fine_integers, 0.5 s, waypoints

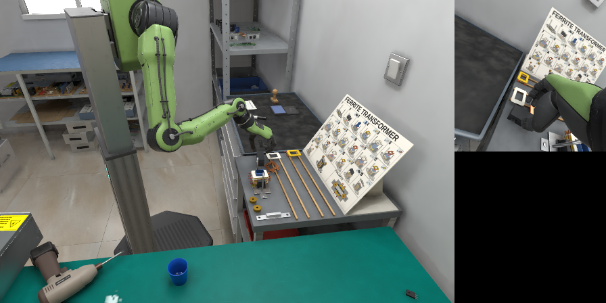R 388 -304 912, 5 5 -100, 84 -54 2, 34, tips 15 22 124, 23 72 125, 6 71 126, -10 41 66. Base. Camera -210 -1067 1519, 42 73 -54, 86 -50 -1
38806,-30371,91187,-27353,-15052,-1122,3431,1498,2218,12396,2329,7167,12531,644,7130,12577,-955,4069,6580,0,0,0

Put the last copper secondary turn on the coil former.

38636,-30561,88511,-27170,-14919,-1653,3473,1502,2187,12401,2328,7184,12535,642,7144,12582,-953,4069,6540,1,0,-3
